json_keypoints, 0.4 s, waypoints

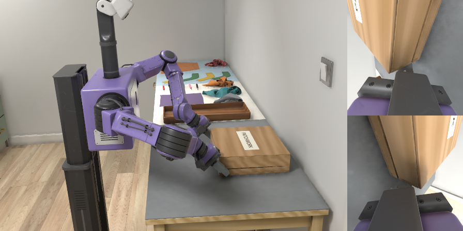R 478 -132 29, 71 -1 -70, 70 1 71, 0. L 470 202 28, 71 4 -71, -71 -2 -71, 0. Base. Camera 309 -1480 762, -2 94 -34, 100 0 -5
{"right": {"points": [392.2, -130.7, 112.9, 470.7, -131.9, 21.6, 484.7, -131.7, 35.8]}, "left": {"points": [384.8, 196.7, 112.8, 462.6, 201.6, 21.0, 476.7, 202.0, 35.2]}, "base": [0.0, 0.0, 0.000]}

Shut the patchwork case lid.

{"right": {"points": [392.7, -130.4, 113.1, 470.7, -131.9, 21.4, 484.8, -131.5, 35.6]}, "left": {"points": [385.2, 196.9, 113.1, 462.6, 201.7, 20.9, 476.8, 202.0, 35.0]}}
